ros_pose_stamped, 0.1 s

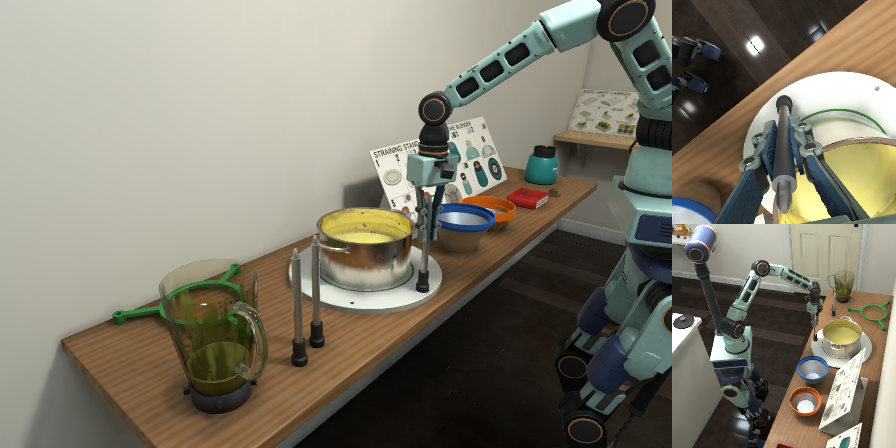R 511 235 153, -1 1 -100, 69 72 0, 15. Base. Camera 362 1216 564, 33 -87 -37, -93 -36 0
pose: {position: {x: 0.5114, y: 0.2355, z: 0.1528}, orientation: {x: -0.372, y: -0.928, z: -0.004, w: 0.007}}
gripper: {position: 0.0146}
base: {forward: 0.0000, left: 0.0000, turn_left: 0.000}

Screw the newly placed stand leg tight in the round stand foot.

pose: {position: {x: 0.5136, y: 0.2352, z: 0.1518}, orientation: {x: -0.603, y: -0.798, z: -0.002, w: 0.003}}
gripper: {position: 0.0000}
